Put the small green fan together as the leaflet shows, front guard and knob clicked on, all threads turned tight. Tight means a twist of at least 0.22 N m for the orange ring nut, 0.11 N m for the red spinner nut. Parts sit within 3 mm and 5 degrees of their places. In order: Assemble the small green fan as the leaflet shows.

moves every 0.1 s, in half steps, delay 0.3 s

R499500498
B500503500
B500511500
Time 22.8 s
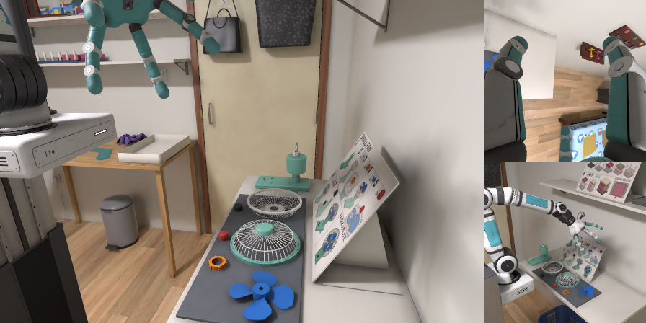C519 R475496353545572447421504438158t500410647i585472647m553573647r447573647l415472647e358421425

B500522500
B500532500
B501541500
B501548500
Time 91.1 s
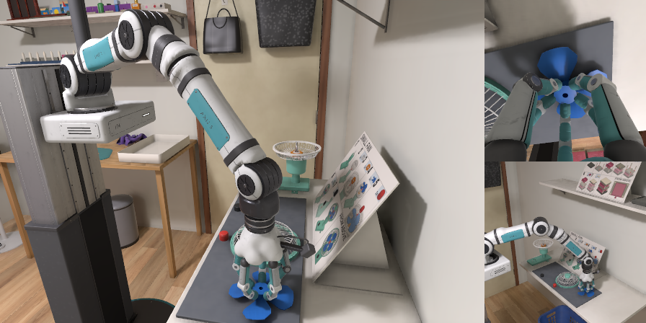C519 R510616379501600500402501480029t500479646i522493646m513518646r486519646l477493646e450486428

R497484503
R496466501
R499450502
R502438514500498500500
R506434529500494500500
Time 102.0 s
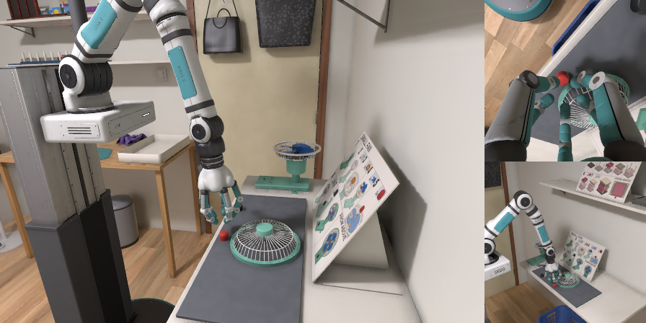C519 R485606436508600497592492463038t500473647i526492647m516522647r484522646l475492647e443448456

R498500501
R498498501500500500500
hold
hold
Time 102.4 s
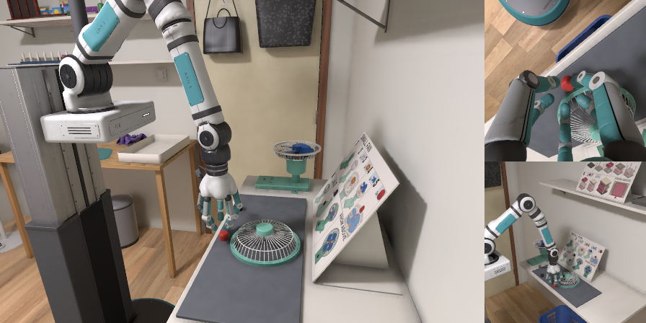C519 R484609435500600500596500473038t500473647i526492647m516522647r484522646l475492647e446453453

hold
hold
R498500499
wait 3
R500504500
R500514500
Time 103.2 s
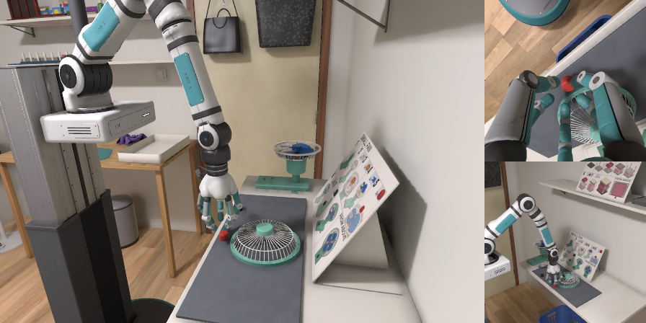C519 R484609435500600500596500473038t500473647i526492647m516522647r484522646l475492647e446453453

R501522502
R501528502
R499528502
R498526501
R500516500
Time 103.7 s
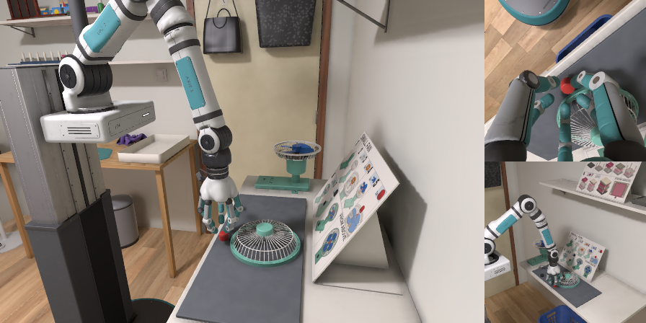C519 R484612435500600500596500473038t500473647i526492647m516522647r484522646l475492647e448455452

R498508501t500502500i498501500m499498500r501499500l502501500
R500502500t500505500i495502500m497496500r503496500l505502500
Rt500505500i494502500l506502500
R501500498t500505500i494502500m497496500r503496500l506502500
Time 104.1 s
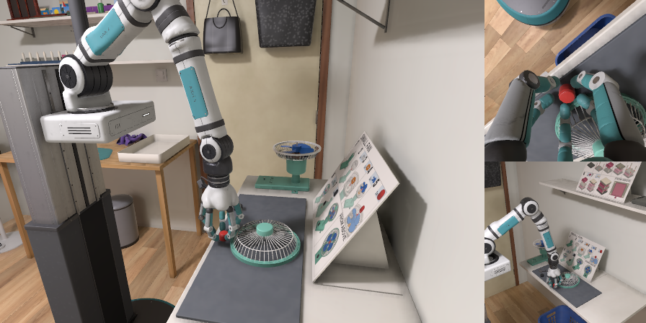C519 R485618436500600500596500473038t500473647i526492647m516522647r484522646l475492647e451460451

Rt500505500i494502500m496495500r503496500l506502500
R500498500t500505500i494502500r503496500l506502500
R500498500t500503500i499500499m499499499r500499500l501500499
Rt500505497i490503494m495492495r505493495l510503494
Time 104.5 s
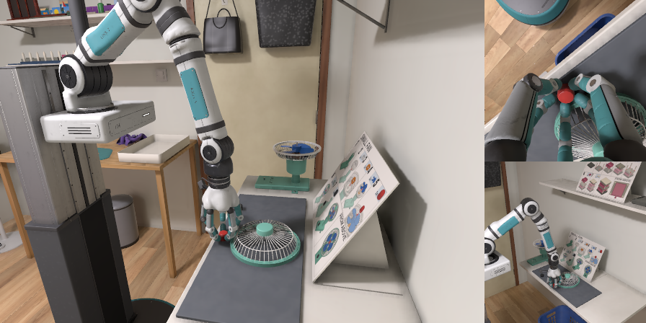C519 R485618435500600500596500473028t500479647i520493647m514518647r487518647l480494647e451461451

Rt500511493i483506489m490486490r510486490l518506489
Rt500515491i477507486m486481487r513482487l523507486
Rt500514492m487483488
Rr513484489
